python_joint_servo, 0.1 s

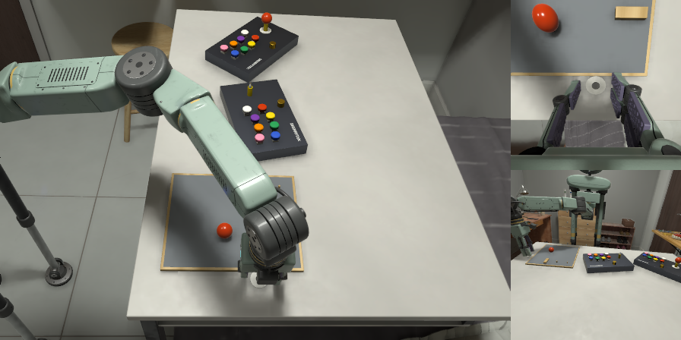R joints 6 105 101 62 78 100 -150, 755 -323 39, 2 24 -97, 100 -9 0, 47. Torso joints 575. Camera 649 -707 789, 13 64 -76, 99 -11 7
arm.servo_j([0.096, 1.836, 1.766, 1.080, 1.366, 1.739, -2.619])
arm.gripper.move(0.047)
torso.move(0.575)

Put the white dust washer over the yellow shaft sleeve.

arm.servo_j([0.095, 1.834, 1.766, 1.082, 1.367, 1.737, -2.619])
